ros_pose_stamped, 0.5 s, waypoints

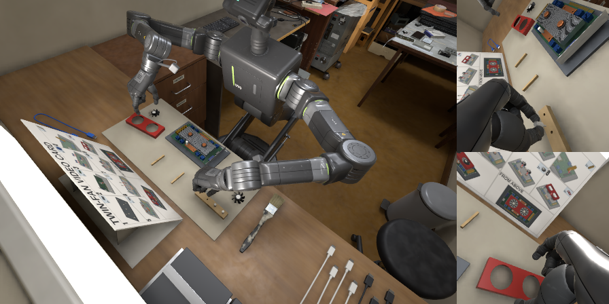R 479 -194 920, 0 1 -100, 100 0 0, 44, tips 15 6 124, 15 87 125, 6 44 74, -10 40 66, -21 39 60. L 554 195 866, 21 0 -98, 0 100 0, 0, tips 15 -36 124, 16 -56 126, 6 -44 70, -9 -41 62, -21 -40 56. Base. Camera 786 416 1531, -48 -33 -81, -66 75 9
right_pose: {position: {x: 0.4795, y: -0.1945, z: 0.9203}, orientation: {x: -0.706, y: -0.708, z: -0.003, w: 0.002}}
right_gripper: {position: 0.0437}
right_thumb: {thumb_x: 0.0149, thumb_y: 0.0065, thumb_z: 0.1243}
right_index: {index_x: 0.0146, index_y: 0.0867, index_z: 0.1255}
right_middle: {middle_x: 0.0062, middle_y: 0.0437, middle_z: 0.0741}
right_ring: {ring_x: -0.0097, ring_y: 0.0403, ring_z: 0.0662}
right_little: {little_x: -0.0211, little_y: 0.0390, little_z: 0.0595}
left_pose: {position: {x: 0.5535, y: 0.1950, z: 0.8656}, orientation: {x: -0.001, y: 0.994, z: -0.001, w: 0.107}}
left_gripper: {position: 0.0000}
left_thumb: {thumb_x: 0.0150, thumb_y: -0.0363, thumb_z: 0.1242}
left_index: {index_x: 0.0160, index_y: -0.0562, index_z: 0.1257}
left_middle: {middle_x: 0.0062, middle_y: -0.0437, middle_z: 0.0699}
left_ring: {ring_x: -0.0095, ring_y: -0.0411, ring_z: 0.0617}
left_little: {little_x: -0.0211, little_y: -0.0396, little_z: 0.0560}
base: {forward: 0.0000, left: 0.0000, turn_left: 0.000}

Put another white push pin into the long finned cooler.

right_pose: {position: {x: 0.4794, y: -0.1950, z: 0.9204}, orientation: {x: -0.706, y: -0.708, z: -0.004, w: 0.002}}
right_gripper: {position: 0.0426}
right_thumb: {thumb_x: 0.0148, thumb_y: 0.0066, thumb_z: 0.1243}
right_index: {index_x: 0.0147, index_y: 0.0871, index_z: 0.1255}
right_middle: {middle_x: 0.0062, middle_y: 0.0437, middle_z: 0.0742}
right_little: {little_x: -0.0209, little_y: 0.0389, little_z: 0.0596}
left_pose: {position: {x: 0.4821, y: 0.0742, z: 0.8822}, orientation: {x: -0.001, y: 0.994, z: -0.001, w: 0.107}}
left_thumb: {thumb_x: 0.0152, thumb_y: -0.0402, thumb_z: 0.1232}
left_index: {index_x: 0.0160, index_y: -0.0527, index_z: 0.1247}
left_middle: {middle_x: 0.0061, middle_y: -0.0436, middle_z: 0.0699}
left_ring: {ring_x: -0.0095, ring_y: -0.0412, ring_z: 0.0615}
left_little: {little_x: -0.0215, little_y: -0.0395, little_z: 0.0564}
base: {forward: 0.0000, left: -0.0001, turn_left: 0.000}
